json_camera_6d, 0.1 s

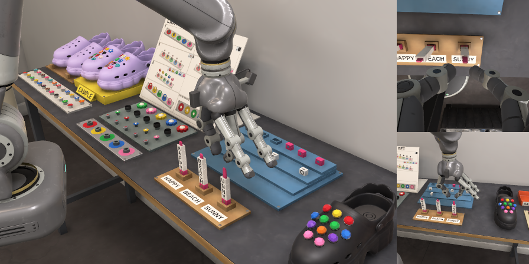R 51 38 1059, 9 89 45, 57 33 -75, 19, tips 0 -22 176, 30 122 160, 0 20 178, -30 125 157. Base. Camera 666, -7 -89 -45
{"arm": {"position": [0.051, 0.038, 1.059], "rotation": [0.816, -0.324, 0.479, 0.572, 0.327, -0.752], "gripper": 0.019, "thumb": [0.000, -0.022, 0.176], "index": [0.030, 0.122, 0.160], "middle": [0.000, 0.020, 0.178], "ring": [-0.030, 0.125, 0.157]}, "base": [0.000, 0.000, 0.000]}

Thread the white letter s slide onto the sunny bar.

{"arm": {"position": [0.055, 0.016, 1.097], "rotation": [0.826, -0.312, 0.469, 0.558, 0.338, -0.758], "gripper": 0.019, "thumb": [0.000, -0.023, 0.176], "index": [0.030, 0.125, 0.156], "middle": [0.000, 0.020, 0.178], "ring": [-0.030, 0.125, 0.156]}, "base": [0.000, 0.000, 0.000]}
